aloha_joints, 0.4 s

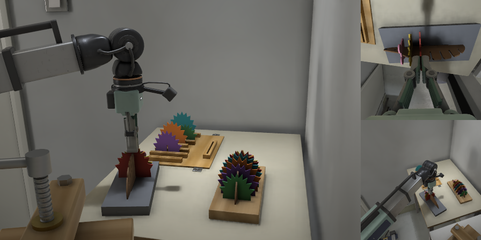R joints 58 98 99 99 0 -98 20, 395 -550 102, -1 0 -100, -98 -22 0, 2. Torso joints 545. Base. Camera -369 -871 401, 93 25 -28, 25 -97 -3
[1.010, 1.714, 0.099, 0.099, -0.004, -1.719, 0.344, 0.02, 0.545, 0.000, 0.000, 0.000]

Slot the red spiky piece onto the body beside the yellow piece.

[1.009, 1.718, 0.099, 0.099, -0.004, -1.724, 0.344, 0.00, 0.545, 0.000, 0.000, 0.000]
